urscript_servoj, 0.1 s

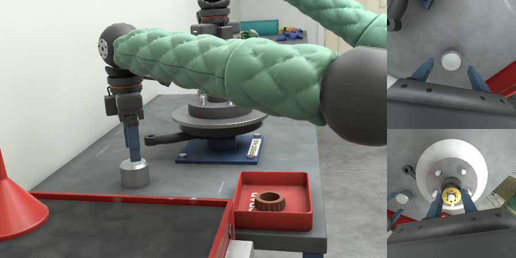R joints 134 37 -115 112 -57 82 -51, 658 -100 187, 0 0 -100, -90 -44 0, 42. L joints 102 27 -93 84 -80 93 -115, 868 50 79, 0 -1 -100, -13 99 -1, 81. Torso joints 448. Camera 827 935 373, -9 -95 -29, -99 12 -7
servoj([2.3336, 0.6396, -2.0006, 1.9504, -0.9964, 1.4278, -0.8893]) # right
rq_move(157) # right
servoj([1.7869, 0.4667, -1.6144, 1.4695, -1.3918, 1.6295, -2.0104]) # left
rq_move(66) # left
set_torso([0.448])

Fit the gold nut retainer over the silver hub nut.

rq_move(180) # right
servoj([1.7836, 0.4647, -1.6178, 1.4688, -1.3960, 1.6286, -2.0100]) # left
